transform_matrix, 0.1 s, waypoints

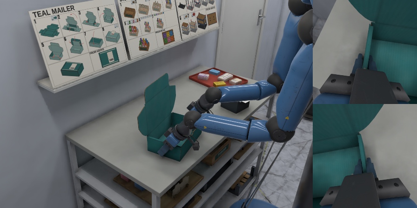R 502 -64 42, 56 -14 -82, -21 -98 3, 14. L 549 175 25, 55 -3 -84, -20 -97 -10, 18. Base. Camera 259 1201 840, 26 -84 -48, -95 -30 0
right matrix: 0.803 -0.206 0.558 0.502 -0.152 -0.978 -0.143 -0.064 0.576 0.030 -0.817 0.042; gripper: 0.014
left matrix: 0.811 -0.203 0.548 0.549 -0.226 -0.974 -0.026 0.175 0.539 -0.103 -0.836 0.025; gripper: 0.018
base: 0.000 0.000 0.000

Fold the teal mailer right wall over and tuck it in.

right matrix: 0.810 -0.219 0.544 0.506 -0.155 -0.975 -0.162 -0.064 0.566 0.047 -0.823 0.031; gripper: 0.012
left matrix: 0.795 -0.198 0.573 0.551 -0.217 -0.976 -0.037 0.175 0.566 -0.095 -0.819 0.004; gripper: 0.016
base: 0.000 0.000 -0.001
